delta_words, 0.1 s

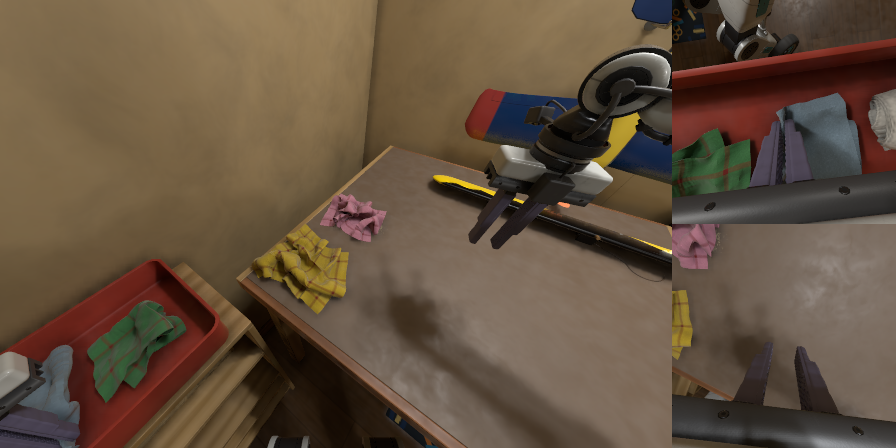R 285 320 282, -8 100 2, 96 8 -27, 30. L -434 491 12, 15 98 -10, -57 0 -82, 5. Base. Head 0 45. Camera 1300, 0 71 71, 100 0 0

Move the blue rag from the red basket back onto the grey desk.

R right 0 L up 19 near 1 close 5 B500500500 E501500
